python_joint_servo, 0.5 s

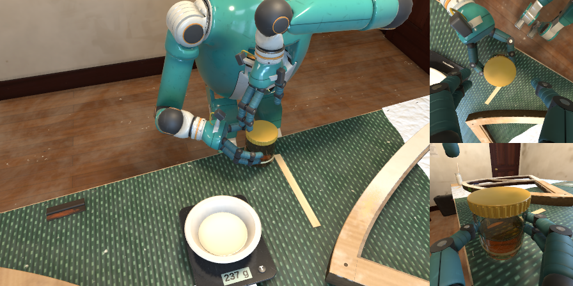R joints 25 17 23 133 -95 77 -134, 431 -146 71, 46 87 -18, 88 -47 0, 71, tips 0 -45 145, 12 43 147, -12 43 147. L joints 140 21 -75 77 -71 95 -152, 426 -142 181, -1 0 -100, -50 86 1, 104, tips 0 61 145, 12 -60 147, -12 -60 147. Torso joints 347. Camera 1010 -420 713, -68 19 -71, 27 96 -1
right.servo_j([0.433, 0.297, 0.400, 2.317, -1.657, 1.349, -2.333])
right.gripper.move(0.071)
right.move_thumb(0.000, -0.045, 0.145)
right.move_index(0.012, 0.043, 0.147)
right.move_middle(-0.012, 0.043, 0.147)
left.servo_j([2.435, 0.370, -1.305, 1.350, -1.237, 1.659, -2.651])
left.gripper.move(0.104)
left.move_thumb(0.000, 0.061, 0.145)
left.move_index(0.012, -0.060, 0.147)
left.move_middle(-0.012, -0.060, 0.147)
torso.move(0.347)

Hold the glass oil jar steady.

right.servo_j([0.434, 0.299, 0.400, 2.318, -1.657, 1.348, -2.330])
right.gripper.move(0.057)
right.move_thumb(0.000, -0.010, 0.137)
right.move_index(0.012, 0.013, 0.141)
right.move_middle(-0.012, 0.013, 0.141)
left.servo_j([2.359, 0.369, -1.346, 1.393, -1.300, 1.594, -2.644])
left.gripper.move(0.092)
left.move_thumb(0.000, 0.052, 0.146)
left.move_index(0.012, -0.054, 0.147)
left.move_middle(-0.012, -0.053, 0.147)
